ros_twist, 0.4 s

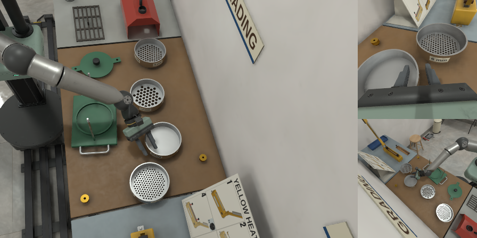R 591 605 45, 73 34 -59, 42 -91 0, 38. Base. Camera 1002 479 1149, -42 22 -88, 23 96 13

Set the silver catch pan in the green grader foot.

twist: {linear: {x: 0.012, y: 0.006, z: -0.025}, angular: {x: 0.00, y: 0.00, z: 0.00}}
gripper: {position: 0.038}
cmd_vel: {linear: {x: 0.000, y: 0.000}, angular: {z: 0.000}}
